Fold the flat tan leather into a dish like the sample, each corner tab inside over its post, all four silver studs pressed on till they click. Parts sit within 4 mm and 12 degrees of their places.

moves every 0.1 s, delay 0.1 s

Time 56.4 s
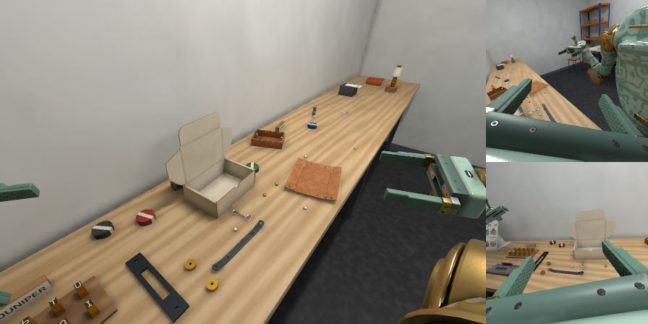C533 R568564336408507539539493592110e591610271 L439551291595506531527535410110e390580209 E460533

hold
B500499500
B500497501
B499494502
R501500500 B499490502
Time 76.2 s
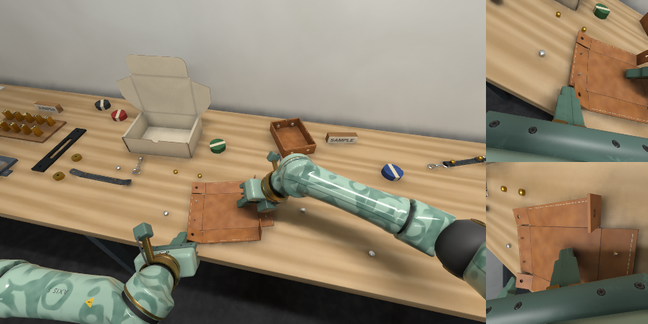C548 R498637331443580517581552528000e590588282 L465632309502564577599489506000e393586270 E500548

L512488504
L514490503
L514493503
L510496502
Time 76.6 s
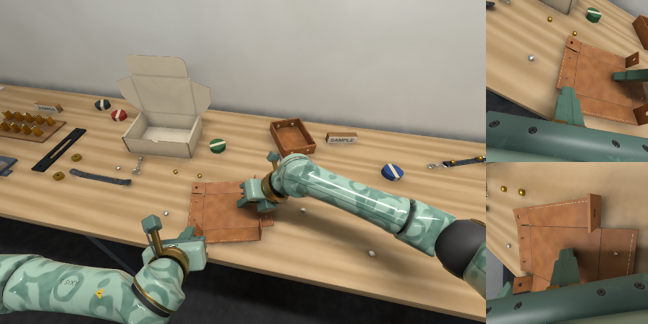C548 R498637331443580517581552528000e590588282 L470628311502564577599489506000e398589272 E500548

L504498502
L494498504e495493503
L486498508e486485503
L482500519
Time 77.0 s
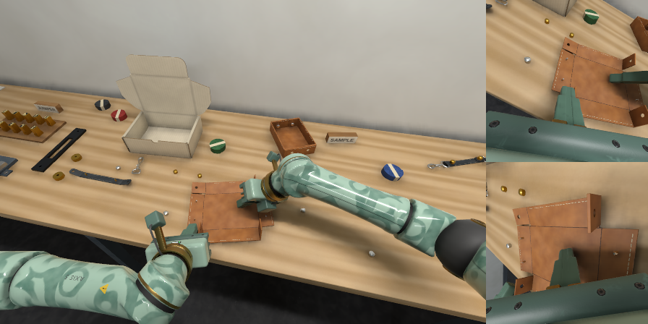C548 R498637331443580517581552528000e590588282 L469627312502564577599489506000e396586273 E500548

L481502533
L483503545
L485504551
L487505553
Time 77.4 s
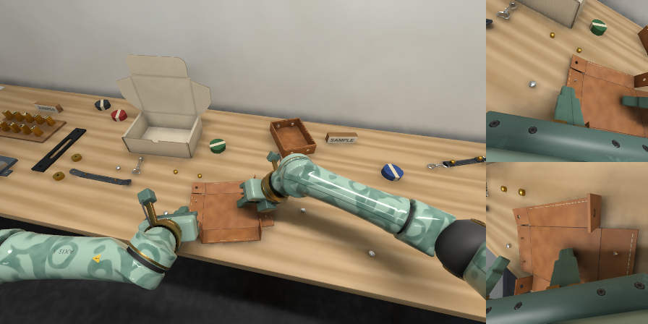C548 R498637331443580517581552528000e590588282 L462629329502564577599489507000e392577277 E500548

L487506551
L491509541
L496512530e508495511
L501514517500501501500
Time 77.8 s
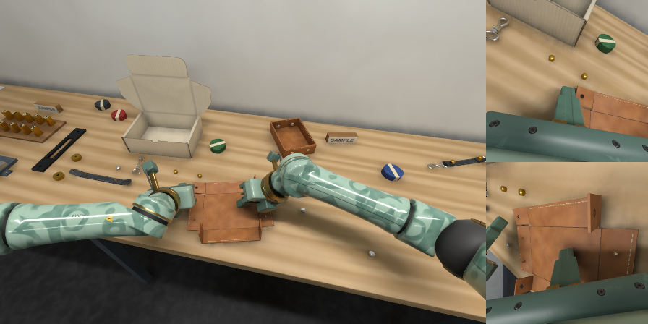C548 R498637331443580517581552528000e590588282 L458632347502564577599489507000e393573281 E500548

L503512507
L505508501
L506502500
L506497500
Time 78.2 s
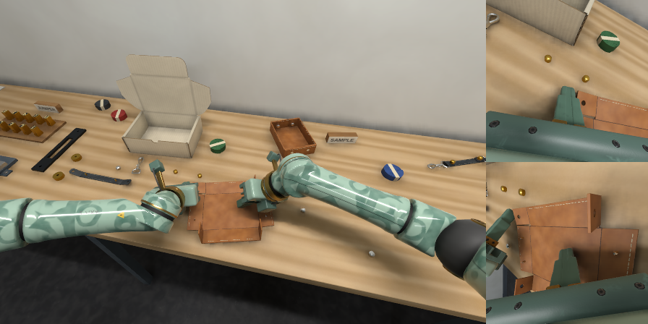C548 R498637331443580517581552528000e590588282 L460635349502564577599490506000e396574283 E500548

L507494499
L508491499
L509489499
L511488499
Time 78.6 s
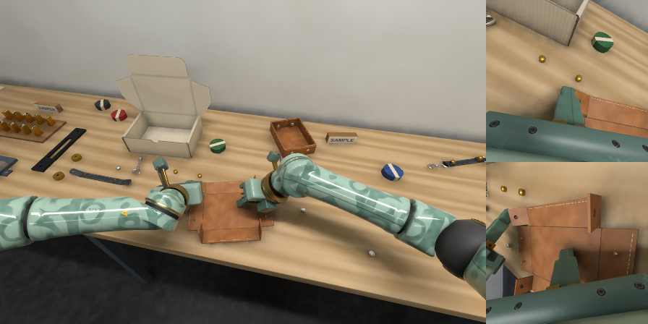C548 R498637331443580517581552528000e590588282 L463632348502564577599490506000e397574284 E500548

L513489499
L514491500
L513494500
L508496501
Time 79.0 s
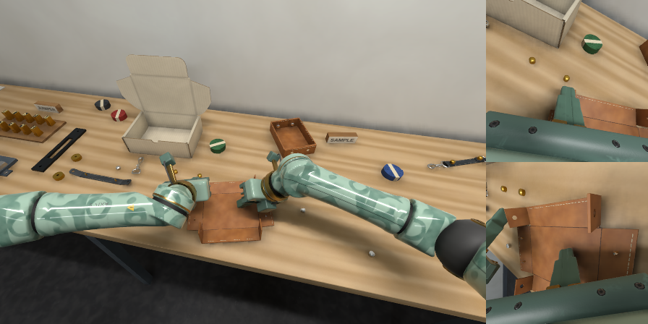C548 R498637331443580517581552528000e590588282 L468628348502564577599490506000e401575286 E500548

L504497501
L497491504499499499500
L493484507498498497500
L494483510494494494500
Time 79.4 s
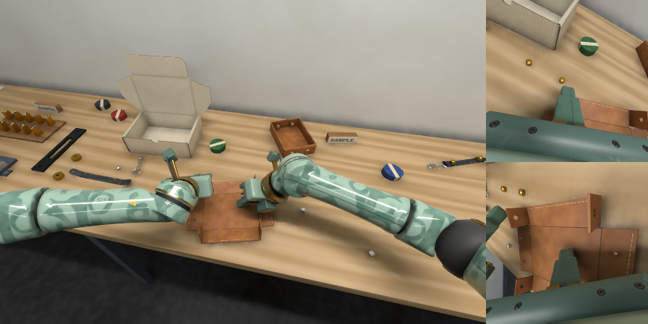C548 R498637331443580517581552528000e590588282 L468624350502565576599488507000e400573287 E500548

L499487510489490490500
L504494508484486486500
L507500505481484483500
L509502504480483481500
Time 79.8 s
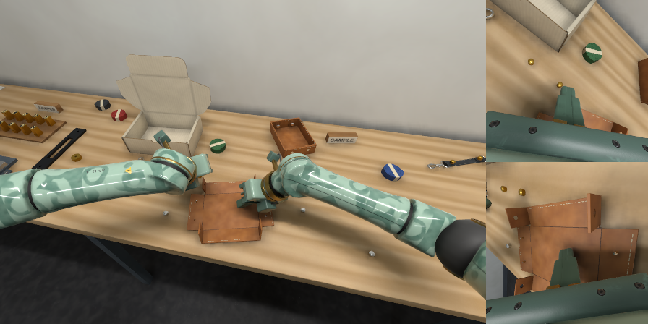C548 R498637331443580517581552528000e590588282 L469621353503579561592473529000e402570290 E500548

L510503503479482481500
L511503503479482481500
L511502503479482481500
L511502503480483481500
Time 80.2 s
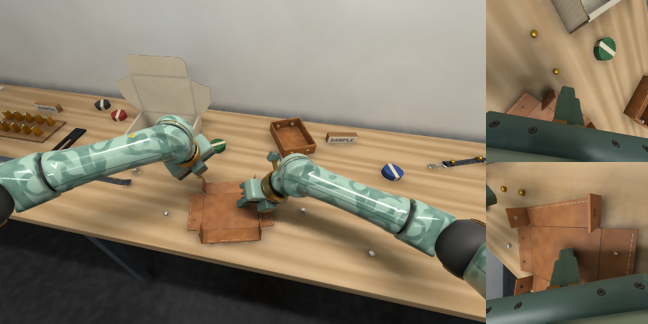C548 R498637331443580517581552528000e590588282 L474622354515592537571464561000e406568293 E500548

L511501503480482481500
L512501503480482481500
L512500503480483481500
L512500503479483481500
